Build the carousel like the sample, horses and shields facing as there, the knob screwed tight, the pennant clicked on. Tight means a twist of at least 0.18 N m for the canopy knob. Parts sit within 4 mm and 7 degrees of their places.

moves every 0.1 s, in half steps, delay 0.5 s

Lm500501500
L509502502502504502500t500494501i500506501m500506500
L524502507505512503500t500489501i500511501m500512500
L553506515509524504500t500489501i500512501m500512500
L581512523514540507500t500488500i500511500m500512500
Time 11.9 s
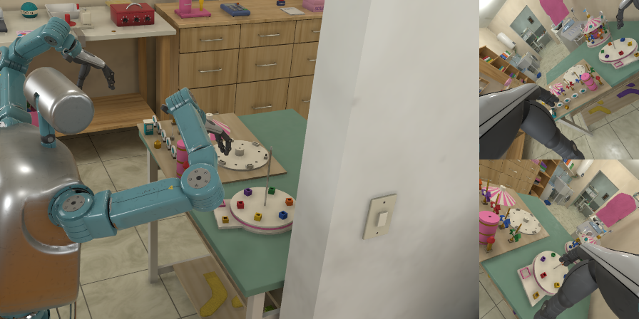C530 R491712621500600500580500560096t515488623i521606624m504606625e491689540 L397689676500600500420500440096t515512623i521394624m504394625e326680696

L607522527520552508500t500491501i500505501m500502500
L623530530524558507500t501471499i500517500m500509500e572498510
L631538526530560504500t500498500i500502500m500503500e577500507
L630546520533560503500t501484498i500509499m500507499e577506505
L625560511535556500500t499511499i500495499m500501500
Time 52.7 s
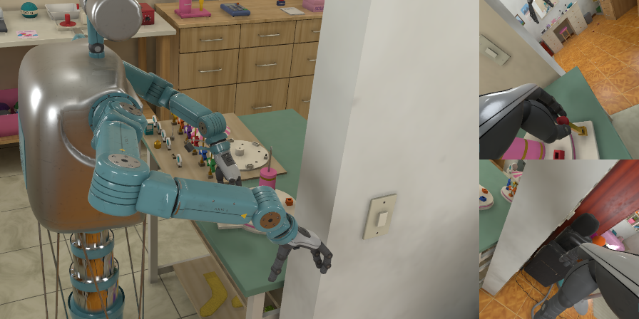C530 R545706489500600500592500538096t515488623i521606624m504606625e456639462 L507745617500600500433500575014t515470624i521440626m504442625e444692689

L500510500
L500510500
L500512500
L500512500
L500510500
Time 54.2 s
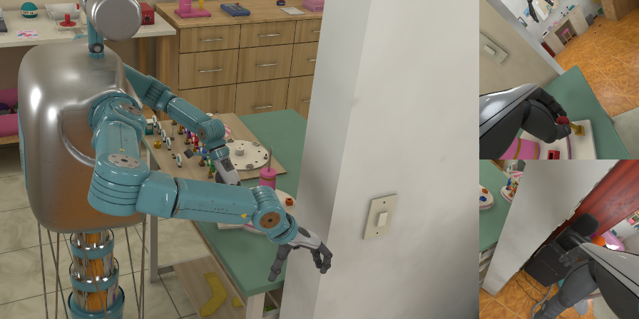C530 R545706489500600500592500538096t515488623i521606624m504606625e456639462 L507750617502600498433503574014t515470624i521440626m504442625e442695689

Lt500501500i500499500m500500499
Lm500499499
Lt500501500i500498500m500498500
Lt500502500i500498500m500498500
Lt500503500i500497500m500497500
Lt501507499i500491499m500492500
Lt501504499i500493499m500492500
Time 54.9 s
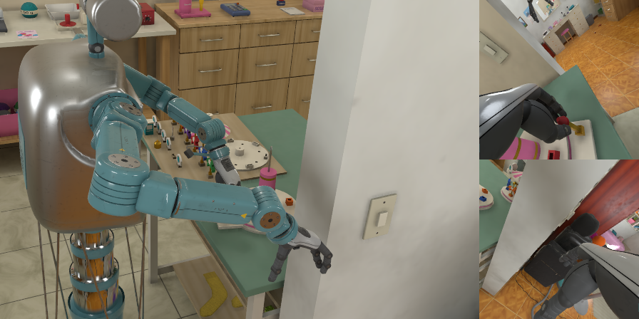C530 R545706489500600500592500538096t515488623i521606624m504606625e456639462 L507750617502600498433503574016t515471625i521439626m504441625e442695689

Lt500501500
Li500499500
L500490500
L500476500
L494458512500494500500
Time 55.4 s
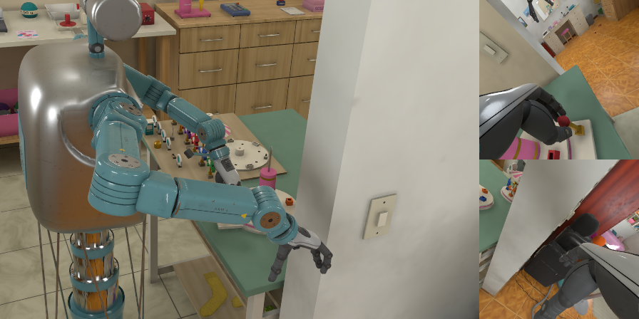C530 R545706489500600500592500538096t515488623i521606624m504606625e456639462 L507750617502600498433503574027t515476624i521433626m504435625e442695689

L484442530500484500500
L465452561500466502500
L447478594500446502500
L434502615500436502500
L431506624500432500500
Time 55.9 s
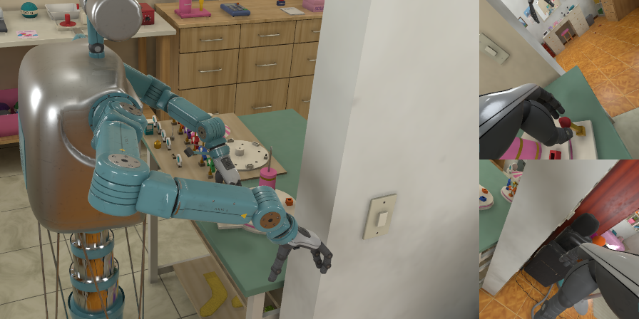C530 R545706489500600500592500538096t515488623i521606624m504606625e456639462 L507748617502600498433503574030t515476625i521430625m504431625e442694689

L431506624500432500500
L431506622500430502500
L431508622500430502500e402470536
L431508622500432502500
L431506624500432502500
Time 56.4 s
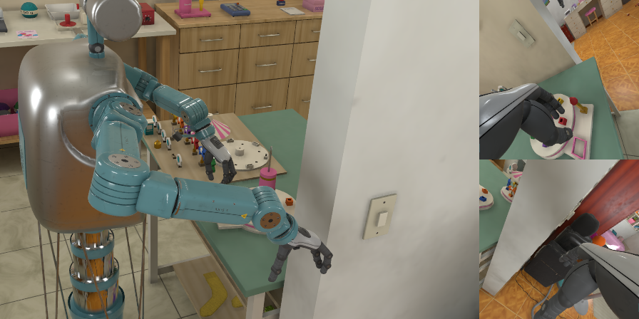C530 R545706489500600500592500538096t515488623i521606624m504606625e456639462 L496739638502600498409502542030t515476625i521430625m504431625e421693705

L431506622500432502500
L433506622500430502500
L433506622500430502500
L433506624500432502500
L431506624500432500500
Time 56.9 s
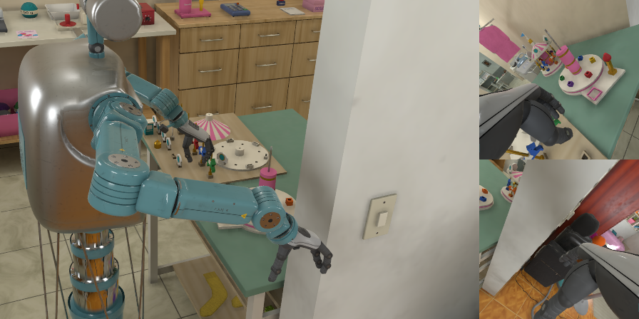C530 R545706489500600500592500538096t515488623i521606624m504606625e456639462 L480741667502600499401502487030t515476625i521430625m504431625e399688713

L431506622500430500500
L431506622500430502500
L433506622500432502500
L433504622500432502500
L431506622500432500500
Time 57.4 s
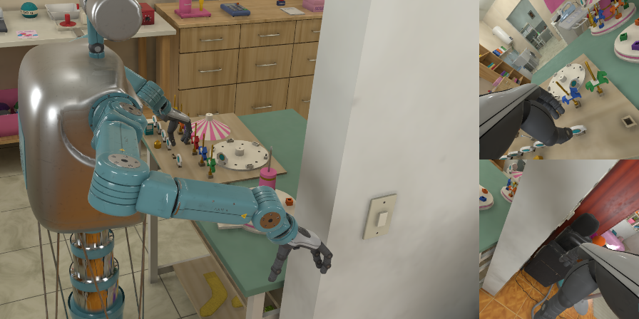C530 R545706489500600500592500538096t515488623i521606624m504606625e456639462 L462742699501600500426501432030t515476625i521430625m504431625e382674717

L433506622500432500500
L436506615500436500500
L443508603500442502500
L461516572502460502500
L481528535502480502500
